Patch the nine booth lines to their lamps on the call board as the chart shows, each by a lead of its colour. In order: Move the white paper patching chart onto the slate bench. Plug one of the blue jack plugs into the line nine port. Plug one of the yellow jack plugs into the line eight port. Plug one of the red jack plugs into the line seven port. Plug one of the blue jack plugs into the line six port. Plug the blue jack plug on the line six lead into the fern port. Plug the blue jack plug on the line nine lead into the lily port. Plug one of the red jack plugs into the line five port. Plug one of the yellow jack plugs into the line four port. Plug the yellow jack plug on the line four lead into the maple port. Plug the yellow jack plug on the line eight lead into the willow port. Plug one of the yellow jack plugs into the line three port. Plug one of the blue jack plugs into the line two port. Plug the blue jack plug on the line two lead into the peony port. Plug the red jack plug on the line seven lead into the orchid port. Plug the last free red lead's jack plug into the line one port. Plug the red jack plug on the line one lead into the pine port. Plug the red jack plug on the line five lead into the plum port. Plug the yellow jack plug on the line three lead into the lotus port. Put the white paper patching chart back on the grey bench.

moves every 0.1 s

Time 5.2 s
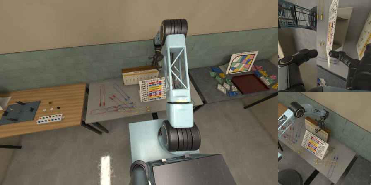C558 R549696443509588454483547587031t500469657i530625657m500523660r470625657e540568381

R500518500t500506500e501519500
R500524500t500502500e500524501
R500529499t500502499i500498502m500496498r500498502e500527502
R500528499t500501500i500501500m500499500r500501500e500526502
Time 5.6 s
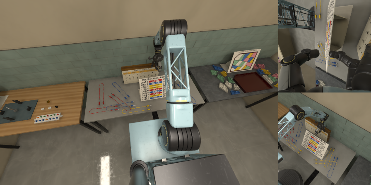C558 R549698443509588454483547587026t500473657i530624657m500521659r470624657e540567381

R500524500t500500501e500523501
R500519500t500503499i500499501m500497499r500499501e500520500
R500520500t500502500i500499500m500501500r500499500e500521500
R500522500e500522500
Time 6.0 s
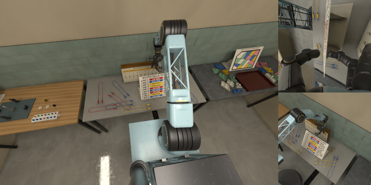C558 R549698443509588454483547587023t500474657i530623659m500520659r470623659e540568382

R501521500i500502498r500502498e500522500
R501515500t500501500i500505496r500505496e500518498
R500507500i500505496r500505496e500511498
hold
